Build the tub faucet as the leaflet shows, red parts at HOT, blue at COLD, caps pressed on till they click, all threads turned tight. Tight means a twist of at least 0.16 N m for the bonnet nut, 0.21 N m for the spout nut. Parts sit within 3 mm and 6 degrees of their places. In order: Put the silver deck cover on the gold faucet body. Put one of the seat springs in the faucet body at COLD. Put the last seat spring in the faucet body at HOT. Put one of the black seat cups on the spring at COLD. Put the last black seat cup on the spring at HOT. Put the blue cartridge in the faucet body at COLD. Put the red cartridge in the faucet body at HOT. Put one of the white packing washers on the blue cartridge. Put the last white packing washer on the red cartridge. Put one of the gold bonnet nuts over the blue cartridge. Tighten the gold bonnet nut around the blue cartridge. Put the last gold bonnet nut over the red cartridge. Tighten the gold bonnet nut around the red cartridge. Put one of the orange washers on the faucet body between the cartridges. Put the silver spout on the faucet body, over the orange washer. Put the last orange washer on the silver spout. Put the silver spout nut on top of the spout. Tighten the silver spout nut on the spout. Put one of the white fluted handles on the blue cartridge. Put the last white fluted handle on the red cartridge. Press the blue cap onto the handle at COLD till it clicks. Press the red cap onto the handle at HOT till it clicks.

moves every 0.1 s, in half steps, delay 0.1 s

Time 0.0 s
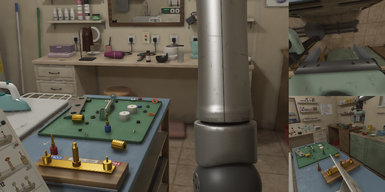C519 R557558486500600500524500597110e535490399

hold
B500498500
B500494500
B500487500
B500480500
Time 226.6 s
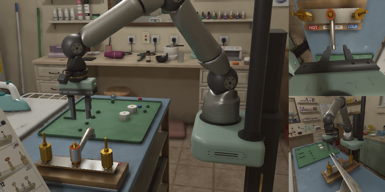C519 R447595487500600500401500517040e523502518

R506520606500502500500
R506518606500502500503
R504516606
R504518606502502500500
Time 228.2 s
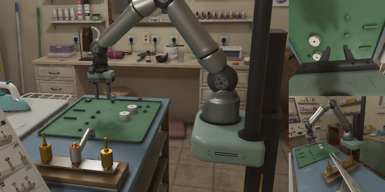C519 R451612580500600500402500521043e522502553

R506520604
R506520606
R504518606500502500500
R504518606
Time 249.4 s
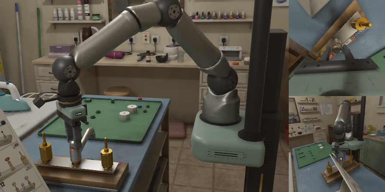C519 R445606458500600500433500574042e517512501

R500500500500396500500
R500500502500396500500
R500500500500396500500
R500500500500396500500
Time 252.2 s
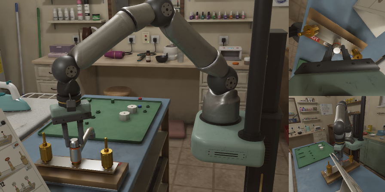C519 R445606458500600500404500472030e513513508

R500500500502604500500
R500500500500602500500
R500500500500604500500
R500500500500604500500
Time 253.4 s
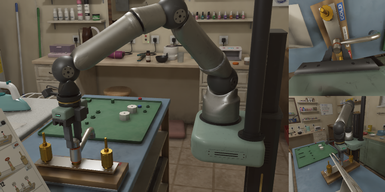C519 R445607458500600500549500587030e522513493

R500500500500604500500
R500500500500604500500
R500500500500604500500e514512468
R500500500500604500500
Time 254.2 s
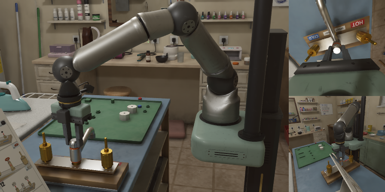C519 R445607458500600500586500450030e528517481

hold
R500500500500504500500
hold
hold
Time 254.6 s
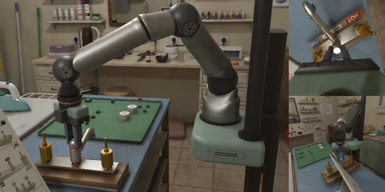C519 R445607458500600500576500435030e529518480

R500500500500500500512
hold
hold
hold
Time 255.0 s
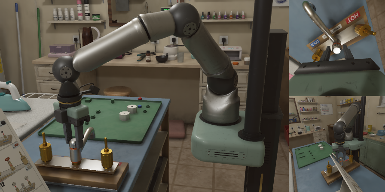C519 R445607458500600500576500435042e529518480

R500500500500492500500
R500500500500456500500
R500500500500416500500
R500500500500398500500
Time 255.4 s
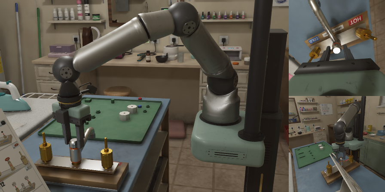C519 R445607458500600500589500454042e528518481

R500500500500396500500
R500500500500396500500
R500498500500396500500e488494520
R500500500502396500500
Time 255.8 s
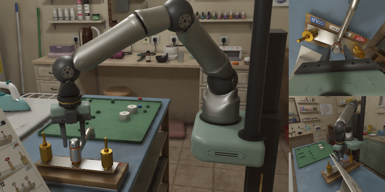C519 R445607458500600500595500531042e525515487

R500500500500396500500
R500500500500396498500
R500500500500396500500
R500500500500396500500
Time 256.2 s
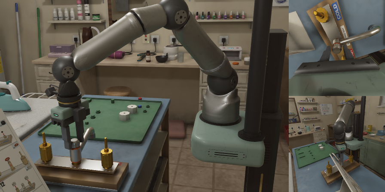C519 R445607458500600500544500590042e522514491

R500500502500398500500
R500500500500398500500
R500500500500396500500
R500500500500396500500
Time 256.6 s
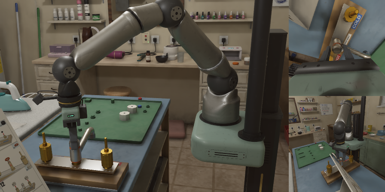C519 R445607458500600500467500595042e519513497

R500500500500396500500
R500500500500396500500e490500517
R500500500500396500500
R500500500500396500500
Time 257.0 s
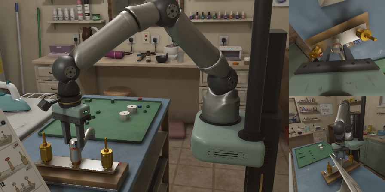C519 R445607458500600500410500543042e516512502

R500500502500396500500
R500500500500396500500
R500500500500396500500
R498500500500396500500
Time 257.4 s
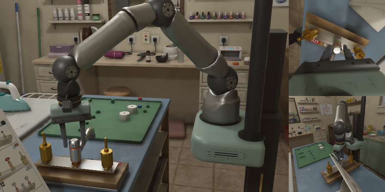C519 R445607458500600500406500465042e513513507

R500500500500396500500
R500500500500396500500
R500500500500398500500
R500500500500398500500
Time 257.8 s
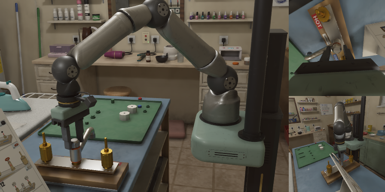C519 R445607458500600500459500409042e510514512

R500500500500404500500
R500502500500440500500
R500502500498478500500
hold
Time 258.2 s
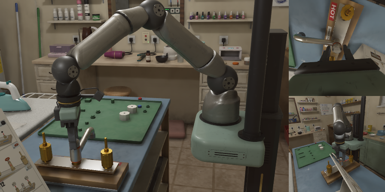C519 R445607458500600500514500401042e507516517

R500498500500502500500
hold
R500500500500500500480
hold
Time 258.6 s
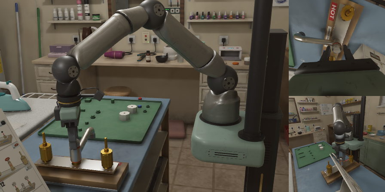C519 R445607458500600500514500401042e507516517

R500500500
hold
R500500500500524500500
R500500500500566500500e514492478
R500500500500594500490
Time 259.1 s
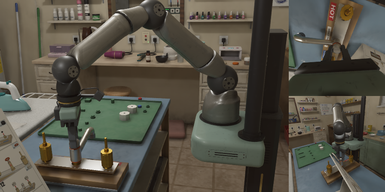C519 R445607458500600500507500400029e507516516

R500500500500604500500
R500500500500604500500
R500500500500604500500
R500500500500604500500
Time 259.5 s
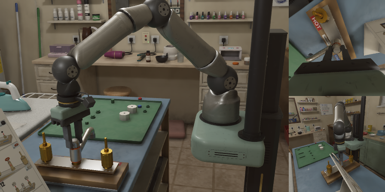C519 R445607458500600500437500422029e511514511

R500500500500604500500
R500500500500604500500
R500500500500604500500
R500500500500604500500
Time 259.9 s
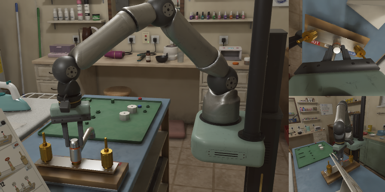C519 R445607458500600500400500491029e514513506

R500500500500604500500
R500500500500604498500
R500500500500604498500
R500500500500604500500e517502470
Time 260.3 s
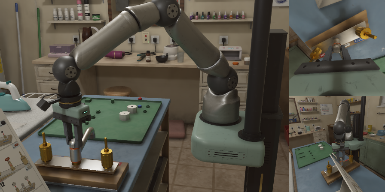C519 R445607458500600500424500564029e517512501

R500500500500604500500
R500500500500604500500
R500500500500604500500
R500500500500604500500
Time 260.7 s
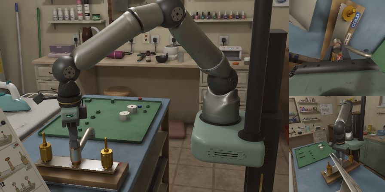C519 R445607458500600500493500600029e520513496

R500500500500604500500
R500500500500604500500
R500500500500604500500
R500500500500604500500
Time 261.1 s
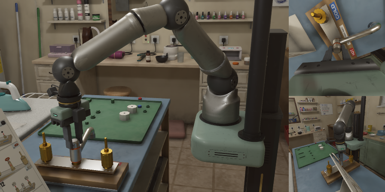C519 R445607458500600500566500575029e523514491

R500500500500604500500
R500500500500604500500e514512468
R500500500500604500500
R500500500500604500500
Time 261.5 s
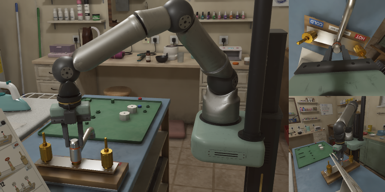C519 R445607458500600500600500506029e526516485

R500500502500604500500
R500500500500580500500
R500500500500538500500
hold
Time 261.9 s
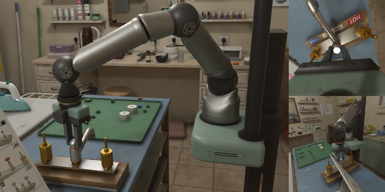C519 R445607458500600500579500439029e528518480

hold
R500500500500500500513
hold
hold
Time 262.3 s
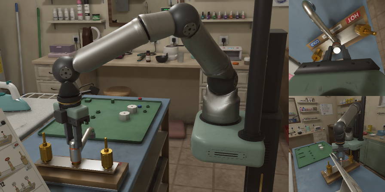C519 R445607458500600500576500435042e528518479

hold
R500500500500492500500
R500500500500456500500
R500500502500416500500
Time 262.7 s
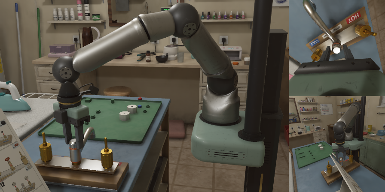C519 R445607458500600500580500441042e528518480

R500500502500400500500
R500500500500396500500
R500500498500396500500
R500498500500396500500
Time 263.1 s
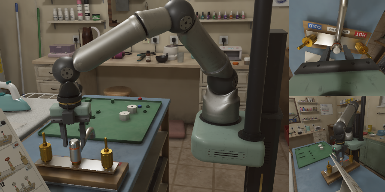C519 R445607458500600500599500512042e526516485

R500500500500396500500e490494517
R500500500500396500500
R500500500500396500500
R500500502500396500500
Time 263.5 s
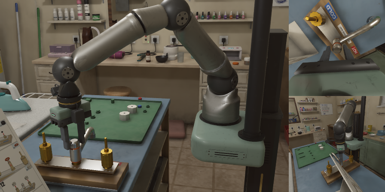C519 R445607458500600500561500579042e523514490

R500500500500396500500
R500500498502396500500
R500500500500398500500
R500500500500396500500
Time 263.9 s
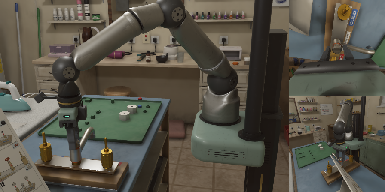C519 R445607458500600500486500599042e520513495

R500500502500396500500
R500500500500396500500
R500500500500396500500
R500500500500396500500
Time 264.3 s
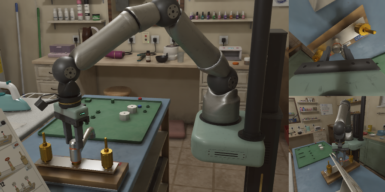C519 R445607458500600500420500560042e517512501

R500500500500396500500
R500500500500396500500e490502517
R500500500500396500500
R500500500500396500500
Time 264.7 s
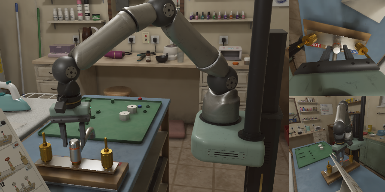C519 R445607458500600500401500485042e514513506

R500500502500398500500
R500500500500398500500
R500500500500396500500
R500500500500396500500
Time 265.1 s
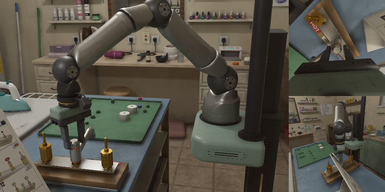C519 R445607458500600500441500419042e511514511

R500500500500396500500
R500500500500402500500
R500502500500440500500
hold
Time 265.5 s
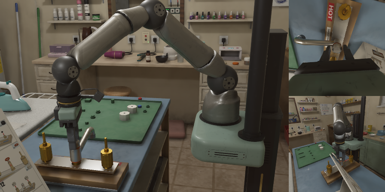C519 R445607459500600500510500401042e507516516

R500500498500498500500
hold
R500500500500500500480
hold
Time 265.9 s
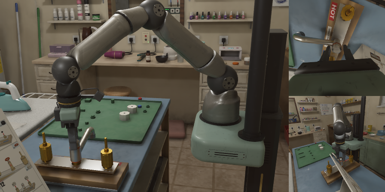C519 R445607458500600500514500401037e507516516

hold
hold
R500500500500526500500
R500500500500570500490
R500500500500600500500
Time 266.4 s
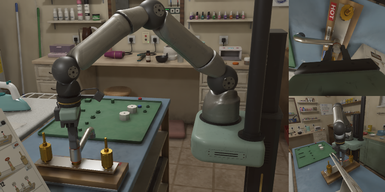C519 R445607458500600500499500400029e508515515

R500500500500608500500
R500500500500608500500
R500500500500610500500e521490471
R500500500500610500500
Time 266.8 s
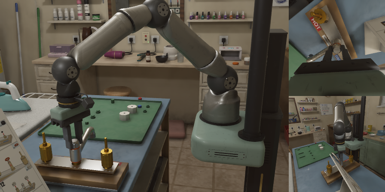C519 R445607458500600500434500425029e510514511

R500500500500608500500
R500500500500610500500
R500500500500610500500
R500500500502608500500
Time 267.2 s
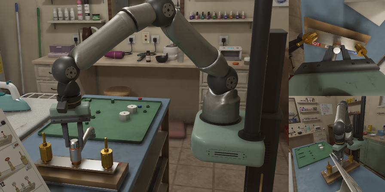C519 R445607458500600500400500499029e514513506

R500500500502610500500
R500500500500610500500
R500500500500610500500
R500500500500610500500
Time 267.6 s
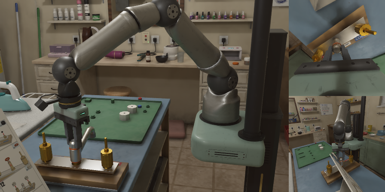C519 R445607458500600500432500573029e517512500

R500500500500610500500
R500500500500610500500e516506468
R500500500500608500500
R500500500500608500500
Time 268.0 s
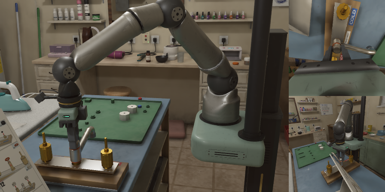C519 R445607458500600500509500600029e521513495

R500500500500610500500
R500500500500610500500
R500500500500610500500
R500500500500610500500
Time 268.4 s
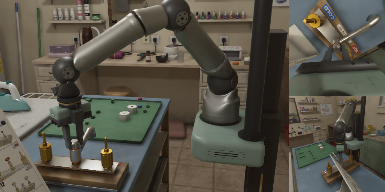C519 R445607458500600500580500560029e524514489

R500500500500610500500
R500500500500584500500
R500500500500540500500
hold
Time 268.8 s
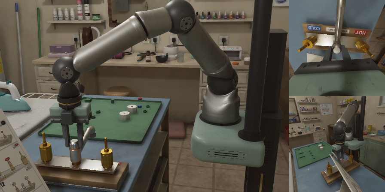C519 R445607458500600500599500487029e526516484

hold
R500500502500504500515
hold
hold
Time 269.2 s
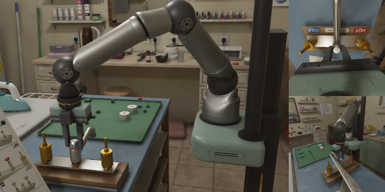C519 R445607458500600500599500485040e526516484

hold
R500496500
R500482500
R500464500
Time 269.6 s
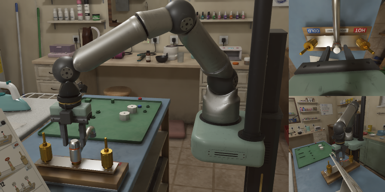C519 R445606459500600500599500484044e526516484

R503448508500498500500
R504442518
R510452537500494500500e518472520
R515472559500490500500
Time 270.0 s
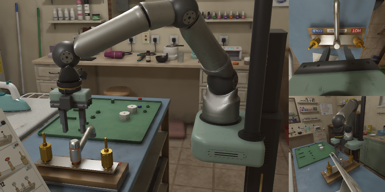C519 R446595461499600500599501486044e529512487

R521494580500484498500
R523510596498478498515
R526522600498476500500
R528528599498476500500
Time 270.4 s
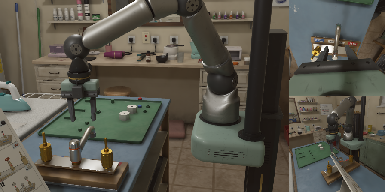C519 R451596482500600498600500502059e534502498

R526530600500474500500
R526530602500474500500
R528530599498476498500
R526530600498476498500
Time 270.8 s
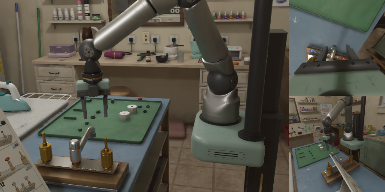C519 R457602502500600497598500519059e535498506

R526530602498474498500
R526528602498474500500
R526530602500474500500e492496533
R528530599500474498500
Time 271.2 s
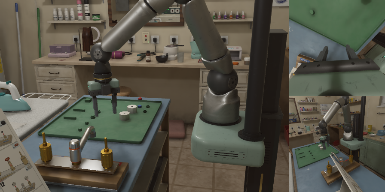C519 R462608524501600495593501537059e534496516

R528530599498474498500
R526530602498476498500
R526530602500476498500
R526530600500476498500
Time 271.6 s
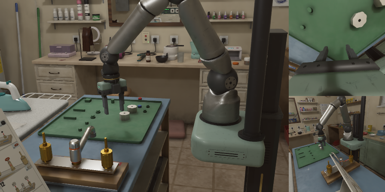C519 R468615546503600495584500554059e530496525

R525528592500480500500
R521524580500486500500
R517516562
R511512543500498500500
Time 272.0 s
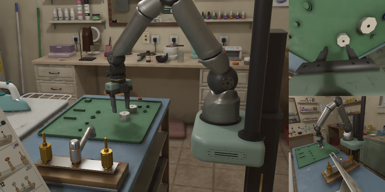C519 R473621565504600495576500565059e526498534

R507508525
R504506516
R501502508
hold
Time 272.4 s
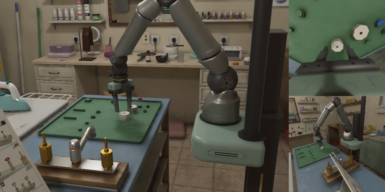C519 R475622571504600494576500565059e524499537

hold
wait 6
R504512496
R507526493
R505534495
